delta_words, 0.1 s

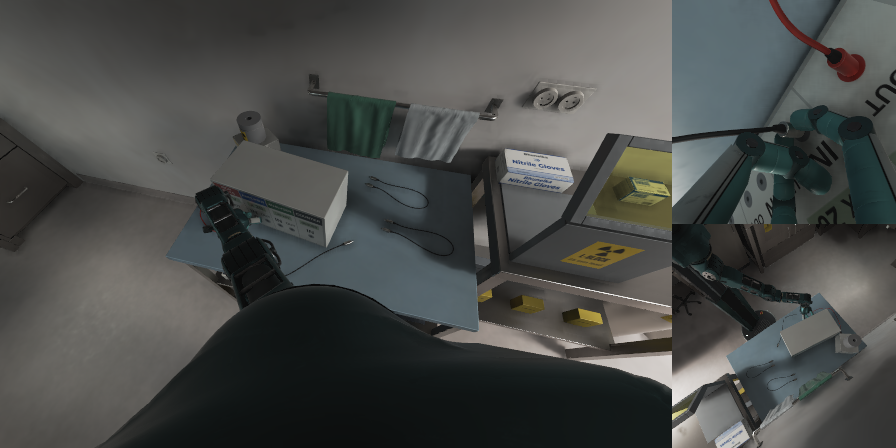R -294 760 465, 22 81 54, 31 -59 75, 21, tips 0 29 105, 14 8 150, -10 6 147. Base. Camera 812, 0 86 52, 100 0 0

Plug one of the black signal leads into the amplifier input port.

R right 5 up 1 away 7 tipaway 0 close 15i482490489m515491491 B500500500
